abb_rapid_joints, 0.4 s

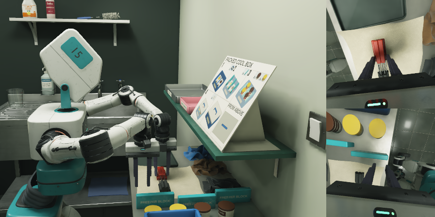R joints 120 54 -107 119 -71 89 -26, 379 -225 92, 0 0 -100, -100 4 0, 36. L joints 110 2 -113 73 -64 76 -28, 489 -23 34, 0 0 -100, 100 -3 0, 44. Torso joints 252. Base. Camera 280 -1344 673, 15 96 -24, 99 -15 1
T_ROB_R: MoveAbsJ [120.3,54.2,-107.0,119.1,-70.9,88.9,-25.8], vmax, fine, tool0;
T_ROB_R: g_MoveTo 36.0;
T_ROB_L: MoveAbsJ [110.1,1.8,-112.9,73.2,-63.8,76.2,-27.8], vmax, fine, tool0;
T_ROB_L: g_MoveTo 44.0;
Set_torso [252.0];
Set_base [0.0,0.0,0.0];

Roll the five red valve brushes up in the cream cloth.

T_ROB_L: MoveAbsJ [113.4,3.8,-110.8,74.9,-62.2,79.3,-27.9], vmax, fine, tool0;
